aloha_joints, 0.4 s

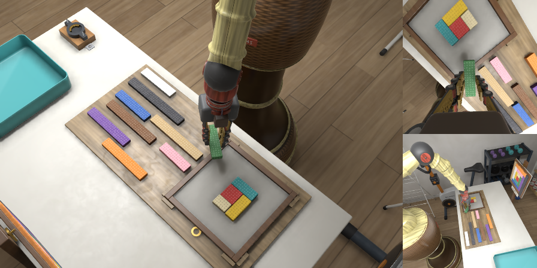R joints -5 28 40 92 0 19 -29, 542 44 94, 0 0 -100, 56 -83 0, 28. Torso joints 376. Base. Camera 1104 232 1093, -48 -19 -86, -42 91 3
[-0.085, 0.493, 0.692, 1.614, -0.001, 0.333, -0.514, 0.22, 0.376, 0.000, 0.000, 0.000]

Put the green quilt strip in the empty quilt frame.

[-0.116, 0.550, 0.657, 1.536, 0.001, 0.387, -0.180, 0.16, 0.376, 0.000, 0.000, 0.000]
